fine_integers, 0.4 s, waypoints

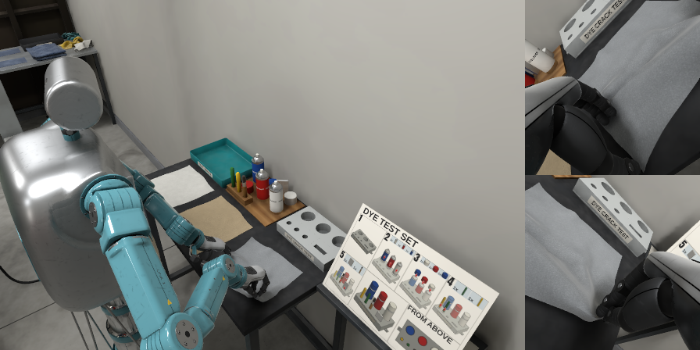R 326 -310 56, 2 0 -100, 100 3 2, 0, tips 9 45 123, 21 44 124, 4 58 124. L 305 -110 19, -8 0 -100, -100 0 8, 63, tips 15 -10 125, 21 -89 126, 4 -86 126. Base. Camera -84 -980 1038, 47 67 -57, 80 -59 -4
32550,-31032,5591,21794,22387,248,0,875,4543,12301,2122,4425,12354,371,5806,12385,30526,-11016,1883,21777,-21800,-865,6278,1472,-967,12467,2058,-8910,12552,427,-8581,12555,0,0,0

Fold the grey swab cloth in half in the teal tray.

32567,-31048,5580,21795,22388,246,0,1896,7445,10720,1767,2606,11356,441,5108,12044,30724,-10842,1714,21768,-21779,-898,6005,1479,-967,12468,2118,-8447,12550,395,-8507,12571,-6,-2,-1
